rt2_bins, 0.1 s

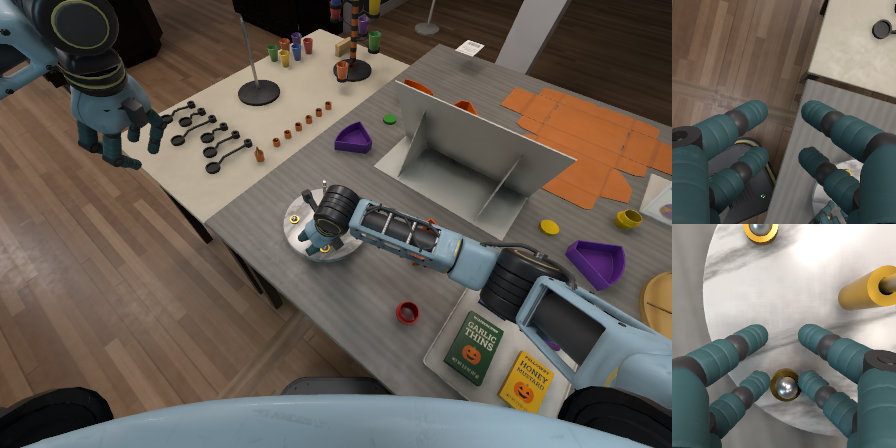R 476 42 45, 28 20 -94, 58 -81 0, 19, tips 19 -18 131, 19 17 131, -19 18 131, -19 -18 131. L 474 327 340, 14 31 -94, 91 -42 0, 21, tips 19 19 131, 19 -18 131, -19 -19 131, -19 19 131. Base. Head 0 57. Camera 124 1 657, 54 0 -84, 0 -100 0

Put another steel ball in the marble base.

0 128 128 128 128 128 128 207 128 128 128 128 128 128 128 128 128 128 128 128 128 128 128 128 128 128 206 128 128 128 128 128 128 128 128 128 128 128 128 128 128 128 128 128
